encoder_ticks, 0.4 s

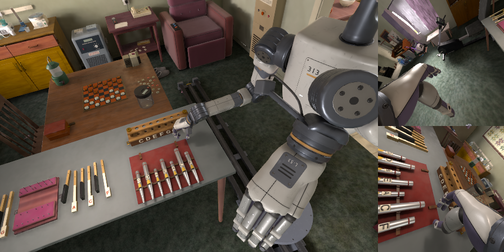R joints -22 15 23 112 -7 -71 51, 335 -494 905, -1 0 -100, 46 -89 0, 33, tips 15 23 124, 24 71 125, 6 71 125, -10 40 66, -21 39 60. L joints 105 30 -72 97 72 -98 63, 572 88 1416, 0 0 -100, -100 0 0, 96, tips 15 12 123, 21 -106 124, 4 -106 125, -13 -107 122, -28 -104 102. Torso joints 897. Base. Camera 748 147 1816, -40 -55 -74, -74 67 -10
1803,2214,2308,3317,1967,1237,2624,33,15,23,124,24,71,125,6,71,125,-10,40,66,-21,39,60,3242,2386,1227,3151,2864,929,2764,96,15,12,123,21,-106,124,4,-106,125,-13,-107,122,-28,-104,102,897,0,0,2048

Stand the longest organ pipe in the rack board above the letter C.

1812,2267,2213,3289,2027,1325,2538,33,15,23,125,24,71,126,6,71,125,-10,41,66,-21,39,60,3243,2385,1227,3150,2864,929,2763,96,15,12,123,21,-106,124,4,-106,125,-13,-107,122,-28,-104,102,897,0,0,2048
